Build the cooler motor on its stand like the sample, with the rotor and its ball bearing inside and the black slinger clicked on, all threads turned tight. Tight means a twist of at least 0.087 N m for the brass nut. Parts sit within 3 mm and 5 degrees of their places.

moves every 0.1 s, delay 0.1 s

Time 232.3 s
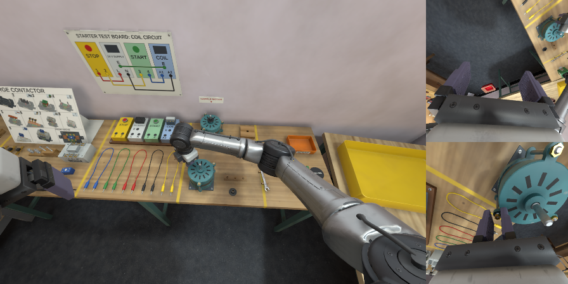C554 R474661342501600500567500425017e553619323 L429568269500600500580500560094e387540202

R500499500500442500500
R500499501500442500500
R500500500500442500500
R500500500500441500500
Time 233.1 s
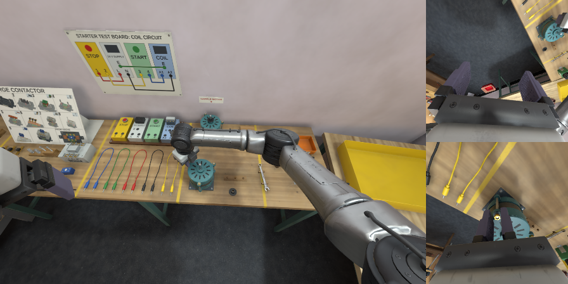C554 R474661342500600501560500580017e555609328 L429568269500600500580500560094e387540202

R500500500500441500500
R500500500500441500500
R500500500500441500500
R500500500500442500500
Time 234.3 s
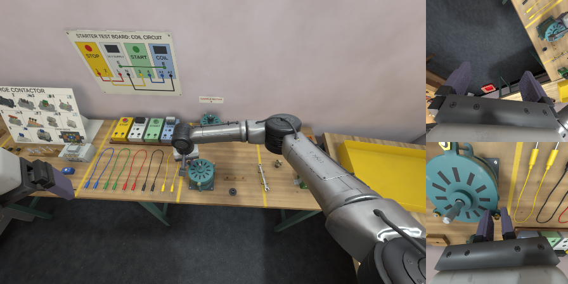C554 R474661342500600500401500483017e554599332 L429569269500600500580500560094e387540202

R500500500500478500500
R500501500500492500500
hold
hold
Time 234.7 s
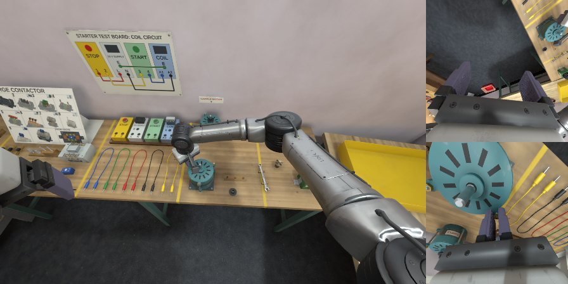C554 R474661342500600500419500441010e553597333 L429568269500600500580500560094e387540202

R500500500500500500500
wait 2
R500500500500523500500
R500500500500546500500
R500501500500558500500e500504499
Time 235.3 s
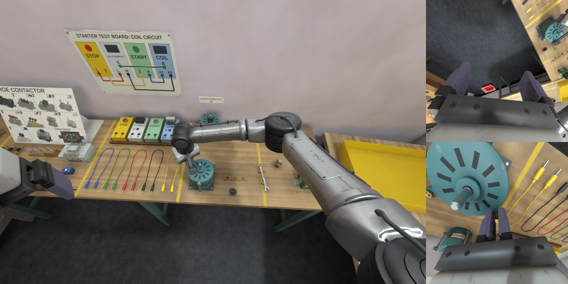C554 R474661342500600500409500458010e554598333 L429568269500600500580500560094e387540202

R500501500500558500500
R500501500500559500500
R500500500500559500500
R500500500500559500500
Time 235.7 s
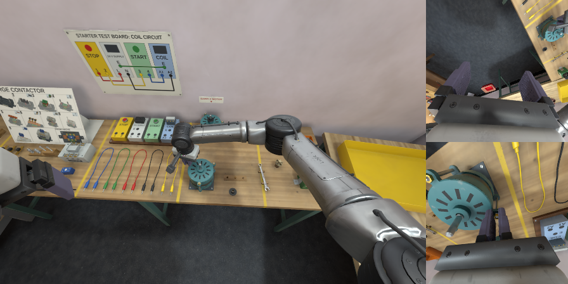C554 R474661342500600500408500539010e554600332 L429568269500600500580500560094e387540202

R499501500500559500500
R499501500500558500500
R499501500500558500500e500507497
R499500500500559500500
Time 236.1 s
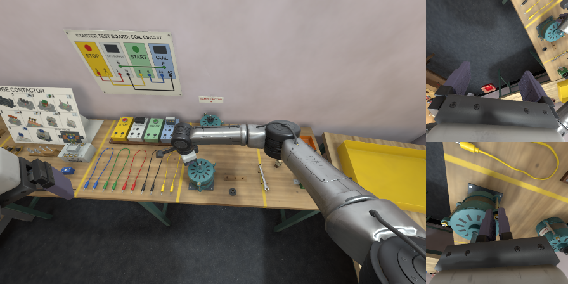C554 R474661342500600500466500594010e554604331 L429568269500600500580500560094e387540202

R500500500500559500500
R499500500500558500500
R499500500500558500500
R499500500500559500500e500508496
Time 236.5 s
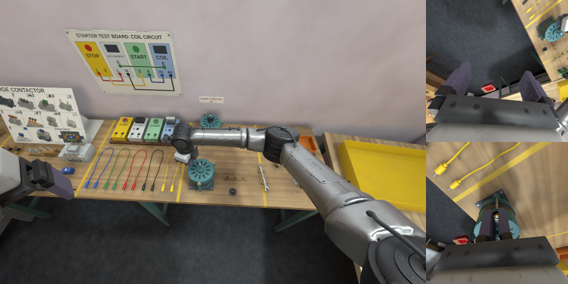C554 R474661342500600500547500588010e554608329 L429568269500600500580500560094e387540202

R499500500500559500500
R499500500500558500500
R499500500500559500500
R499500500500559500500
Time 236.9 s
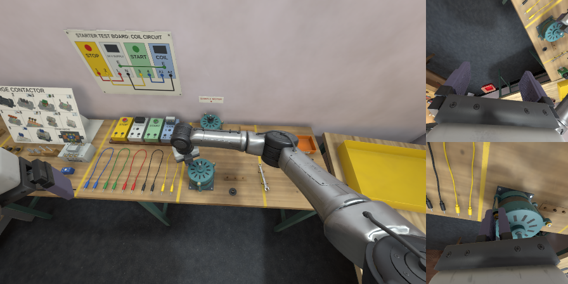C554 R474661342500600500597500525010e554612327 L429568269500600500580500560094e387540202

R499500500500559500500e499510494
R499500500500558500500
R499500500500558500500
R499500500500559500500
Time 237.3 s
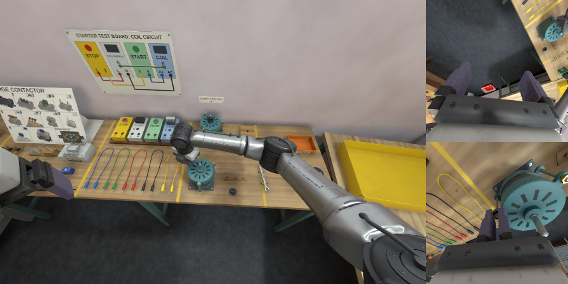C554 R474661342500600500584500445010e554616324 L429568269500600500580500560094e387540202

R499500500500557500510
R500500500500549500507e498510493
R500500500500539500500
R500500500500523500500
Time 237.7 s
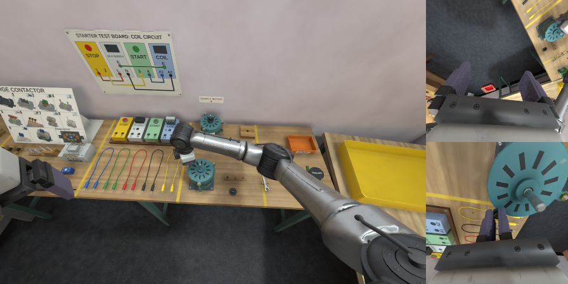C554 R474661342500600500531500405009e553622321 L429568269500600500580500560094e387540202

hold
hold
hold
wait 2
R500500500500477500500
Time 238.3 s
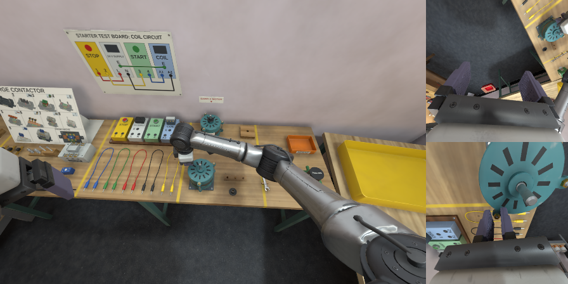C554 R474661342500600500511500401017e552623320 L429568269500600500580500560094e387540202

R500500500500454500500
R500500501500442500500
R501500500500441500500e504485511
R500500500500441500500
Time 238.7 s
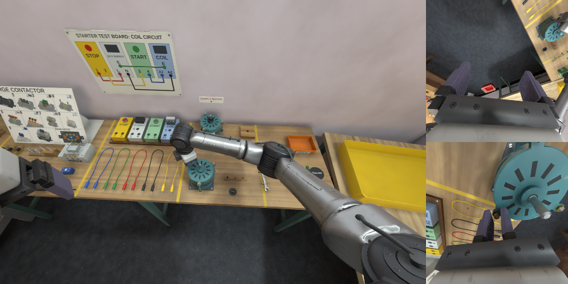C554 R474661342500600500550500413017e553620322 L429568269500600500580500560094e387540202

R500500500500442500500
R500500500500442500500
R500500500500442500500
R500500500500441500500e501486507
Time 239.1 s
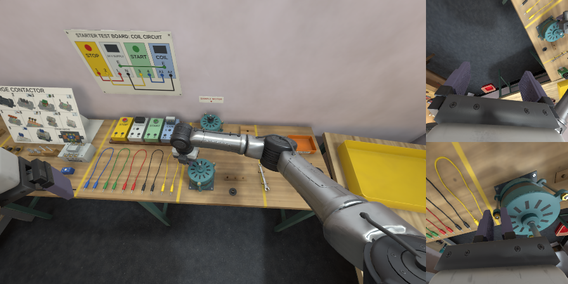C554 R474661342500600500598500478017e554614325 L429568269500600500580500560094e387540202

R500500500499441500500
R500500500500441500500
R500500500500441500500
R500500500500441500500
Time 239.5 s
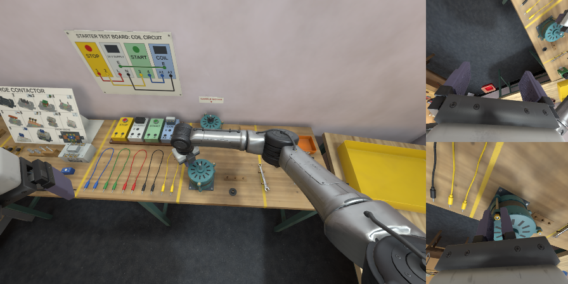C554 R474661342500600500575500566017e554610328 L429568269500600500580500560094e387540202

R500499501500442500500e500488506
R500500500500442500500
R500499500500442500500
R500500499500441500500
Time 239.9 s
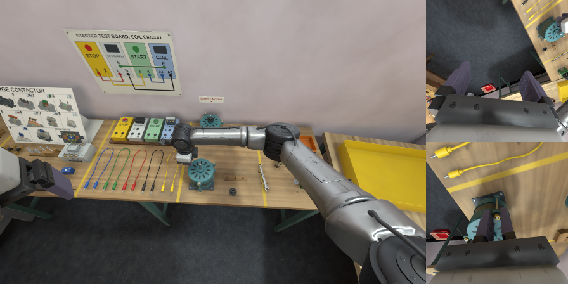C554 R474661342500600501513499599017e554605330 L429568269500600500580500560094e387540202

R500500500500441500500
R500500500500441500500
R500500500500441500500e499489504
R500500500500441500500
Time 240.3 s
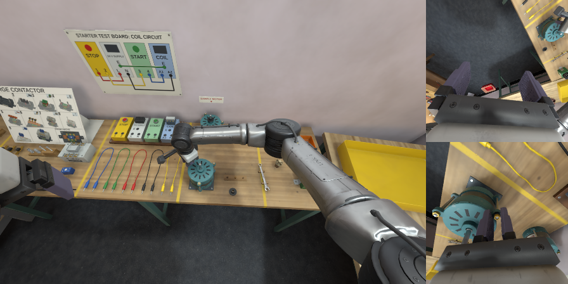C554 R474661342500600500428500569017e554602331 L429568269500600500580500560094e387540202

R500500500500442500500
R500500500500442500500
R500500500500443500483
R500500500500450500500
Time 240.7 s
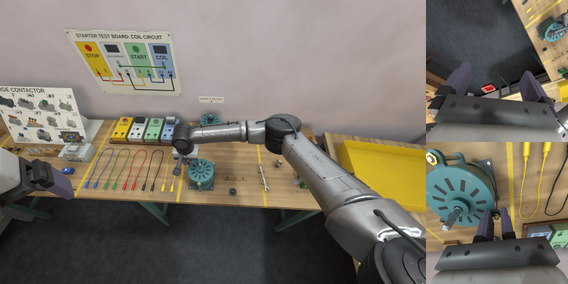C554 R474661342500600500400500494017e554599332 L429568269500600500580500560094e387540202

R500500500500461500500
R500500500500478500500e499493502
R500500500500492500500
hold
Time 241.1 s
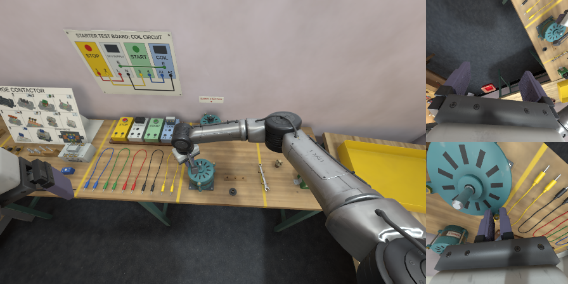C554 R474661342500600500419500442011e553597333 L429568269500600500580500560094e387540202

hold
hold
hold
R499499500500523500500
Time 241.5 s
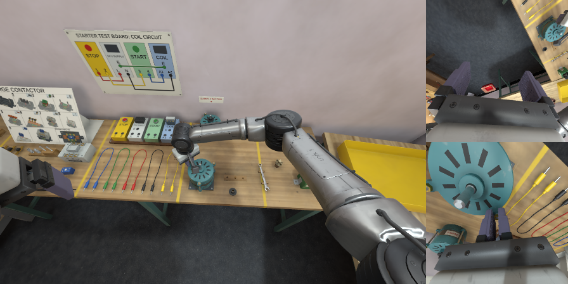C554 R474661342500600500419500441010e553596333 L429568269500600500580500560094e387540202

R499499500500546500500
R499499500500558500500
R499499500500558500500
R499499500500559500500
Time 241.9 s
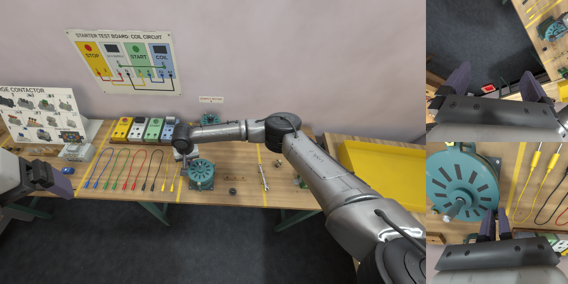C554 R474661342500600500401500488010e554598333 L429568269500600500580500560094e387540202

R499499500500559500500
R500499500500559500500e501506498
R500499500500558500500
R500499500500558500500
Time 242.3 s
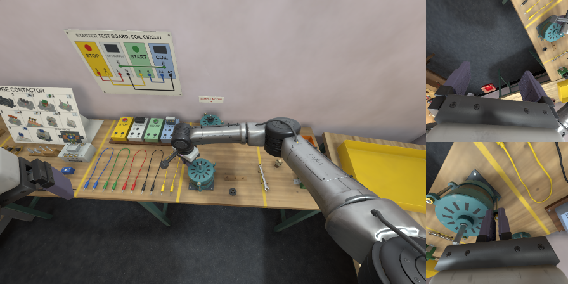C554 R474661342500600500418500557009e554602331 L429568269500600500580500560094e387540202

R500500500500559500500
R500500500500559500500e500507497
R500500500500558500500
R500499500500558500500
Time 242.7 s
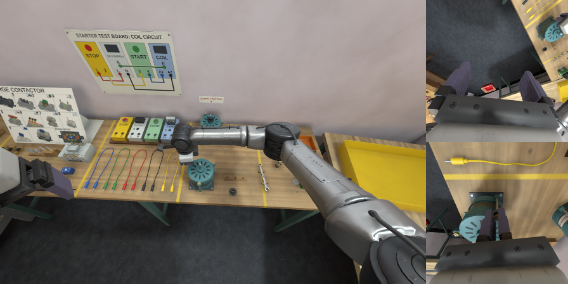C554 R474661342500600500497500600009e554605330 L429568269500600500580500560094e387540202

R500499500500559500500
R500499500500559500500
R500499499500558500500e499508496
R500500499500558500500
